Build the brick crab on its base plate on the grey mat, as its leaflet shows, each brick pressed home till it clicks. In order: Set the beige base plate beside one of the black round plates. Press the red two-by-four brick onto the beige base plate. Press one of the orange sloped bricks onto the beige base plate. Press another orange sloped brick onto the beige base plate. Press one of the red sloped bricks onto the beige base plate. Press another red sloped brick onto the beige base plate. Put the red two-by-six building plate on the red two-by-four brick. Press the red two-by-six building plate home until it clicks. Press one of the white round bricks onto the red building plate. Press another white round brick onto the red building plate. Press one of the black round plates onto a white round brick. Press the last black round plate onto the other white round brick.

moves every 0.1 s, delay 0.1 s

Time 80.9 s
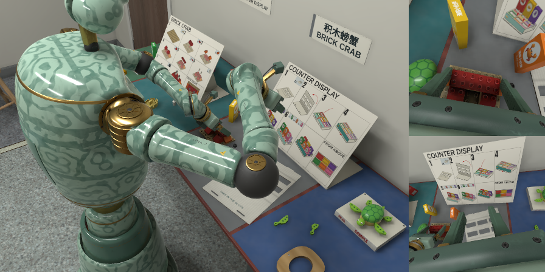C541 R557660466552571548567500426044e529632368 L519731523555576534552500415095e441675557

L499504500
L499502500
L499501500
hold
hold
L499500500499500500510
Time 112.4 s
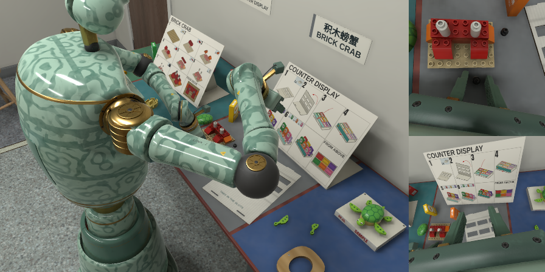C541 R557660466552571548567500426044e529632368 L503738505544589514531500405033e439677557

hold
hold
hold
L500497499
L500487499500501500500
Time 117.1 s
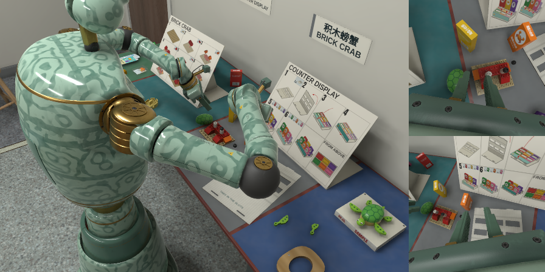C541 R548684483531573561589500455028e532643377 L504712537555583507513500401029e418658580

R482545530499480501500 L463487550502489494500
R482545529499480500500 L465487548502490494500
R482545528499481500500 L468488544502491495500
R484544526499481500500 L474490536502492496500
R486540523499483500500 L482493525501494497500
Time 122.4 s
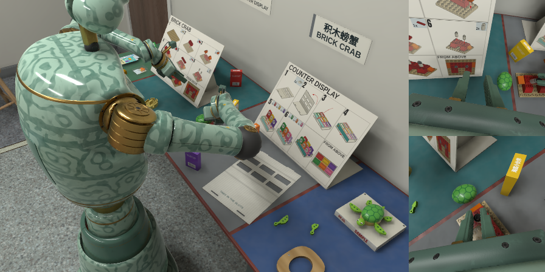C541 R513723531491577564599500514015e530663426 L480704571562575525537500407029e380646584

R499501500
hold
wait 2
R499502501
R499505501
R499508500
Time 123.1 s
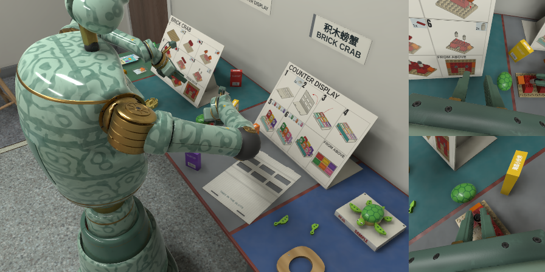C541 R513724531491577564599500514015e530664427 L480704571562575525537500407029e380646584

R499507500
hold
R499504500499500501500
R499502500
R499501500
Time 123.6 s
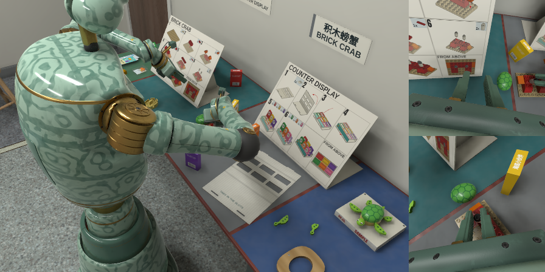C541 R513725531491576565599500514015e529664426 L480704571562575525537500407029e380646584

hold
hold
R500500500500500500500
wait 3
R500500500500500500540
R500500500500500500540
R500499500500500500537
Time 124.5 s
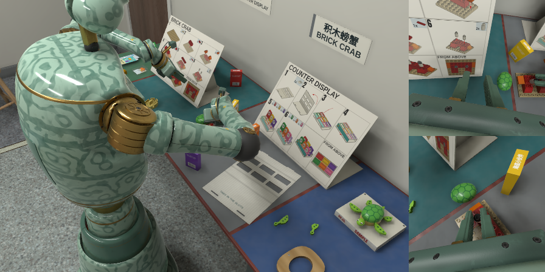C541 R513725531491576564599500514015e529664426 L480704571562575525537500407029e380646584

hold
hold
hold
R499497500
R499489500
R500480497
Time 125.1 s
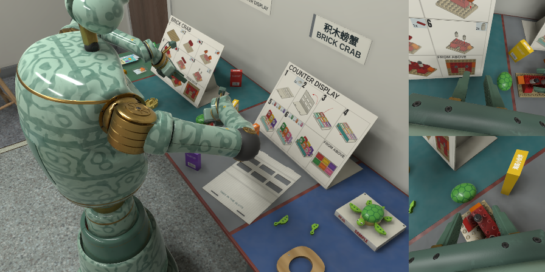C541 R513725531491576564599500514059e530664426 L480704571562575525537500407029e380646584

R501470490
R502466482
R503469471
R504473465
R504477465
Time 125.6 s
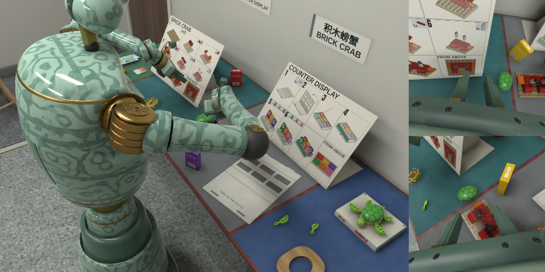C541 R514710523491576564599500514059e535656418 L480704571562574525537500407029e380646584

R503481469
R502486478
R501492486
R501496493
hold
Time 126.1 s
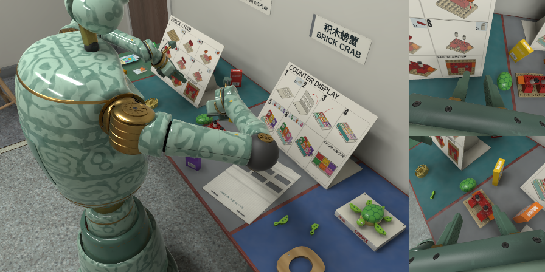C541 R516701509491576564599500514059e537650403 L480704571562575525537500407029e380646584

hold
hold
hold
hold
hold
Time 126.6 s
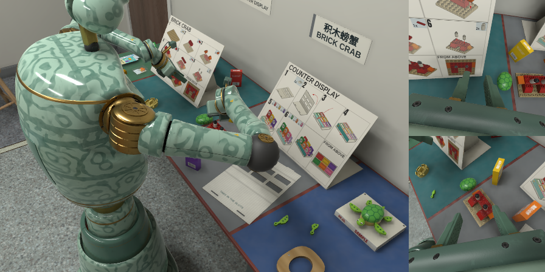C541 R516700508491576564599500514059e537650403 L480704571562575525537500407029e380646584

hold
hold
hold
hold
hold
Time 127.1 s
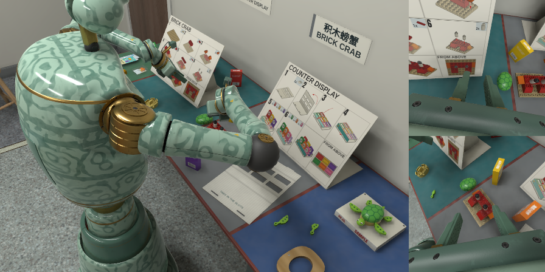C541 R516700508491576564599500514059e537650403 L480704571562575525537500407029e380646584

done
